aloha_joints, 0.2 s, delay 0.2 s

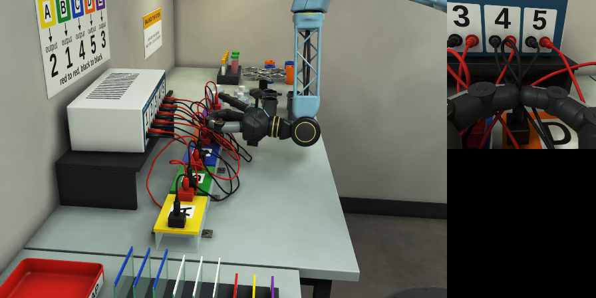R joints 6 70 15 119 -16 -97 74, 789 137 115, 97 24 4, 24 -97 0, 0, tips 0 -14 157, 30 126 155, 0 8 160, -30 126 155. Torso joints 579. Base. Camera 214 1235 550, 39 -83 -39, -90 -44 2
[0.112, 1.221, 0.262, 2.075, -0.271, -1.688, 1.296, 0.00, 0.000, -0.014, 0.157, 0.030, 0.126, 0.155, 0.000, 0.008, 0.160, -0.030, 0.126, 0.155, 0.579, 0.000, 0.000, 0.000]

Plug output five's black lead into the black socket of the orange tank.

[0.111, 1.237, 0.258, 2.063, -0.273, -1.684, 1.296, 0.00, 0.000, 0.002, 0.146, 0.030, 0.127, 0.155, 0.000, -0.018, 0.140, -0.030, 0.126, 0.155, 0.579, 0.000, 0.000, 0.000]
